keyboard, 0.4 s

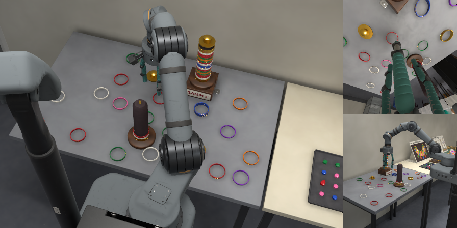R -20 1244 1046, 0 100 -1, 94 0 -33, 76. Base. Camera 1388, 2 81 59, 100 -3 0

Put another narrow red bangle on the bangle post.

> d11 f67 w32
